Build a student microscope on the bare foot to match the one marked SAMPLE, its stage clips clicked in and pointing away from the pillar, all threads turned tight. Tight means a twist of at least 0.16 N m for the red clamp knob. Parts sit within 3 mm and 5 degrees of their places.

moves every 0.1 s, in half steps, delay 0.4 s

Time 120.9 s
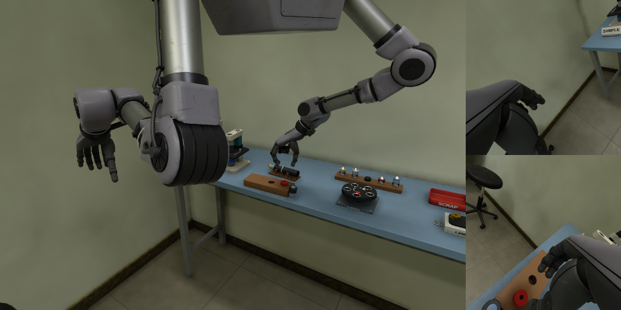C522 R544606497500600500406500535041t515519624i523575625m505575625r489540566l473538560e612516438 L410574425501600501560501420096t515512623i526395624m505394625r484394622l460398603e480533347

R501526499
R503554497
R501564499
R501562499
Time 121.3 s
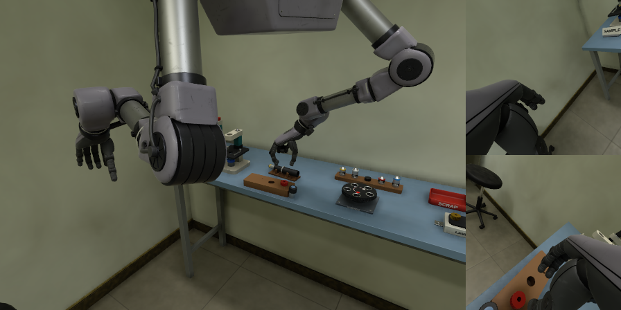C522 R543606498500600500406500535041t515519624i523575625m505575625r489540566l473538560e611516438 L410574426501600501560501420096t515512623i526395624m505394625r484394622l460398603e480534348

R501554499
R501546499t500502500i500499500m500498500
R501536501i500500501m500499500
R500524500t501509499i500496500m500496499r500500499l500500499
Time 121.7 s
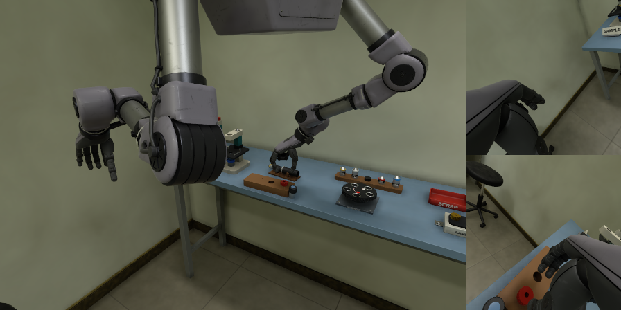C522 R543615497500600500406500535041t515519624i523575625m505575625r489540566l473538560e607520439 L410574425501600501560501420096t515512623i526395624m505394625r484394622l460398603e480534347

Rt500501500i500499500m500499500r500500501l500499500
R500504500t500503500i500497500m500498500r500500501
Rt499497500i500499500r500500501
Rt500502500i500496500m500497500
